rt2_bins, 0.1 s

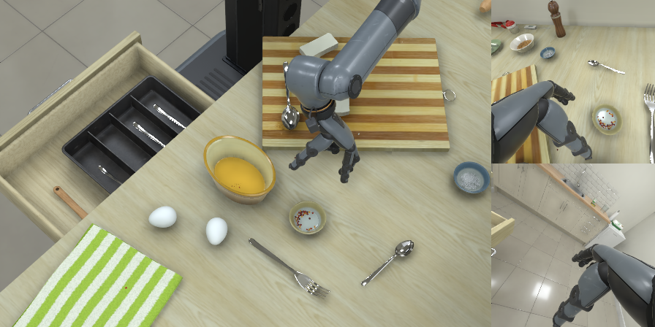R 530 -289 327, 0 0 -100, 98 -21 0, 96, tips 17 -13 122, 29 106 123, 6 107 125, -18 107 121. L 409 611 217, 46 -4 -88, 64 -67 37, 93, tips 17 8 123, 28 -100 125, 6 -102 125, -13 -40 67. Camera 1084 1026 1576, -37 -34 -86, -67 74 0

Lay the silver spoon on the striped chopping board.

0 129 129 128 128 128 128 0 128 128 128 128 128 128 128 128 128 128 128 128 131 130 128 128 133 128 8 128 128 128 128 128 128 128 128 128 128 128 128
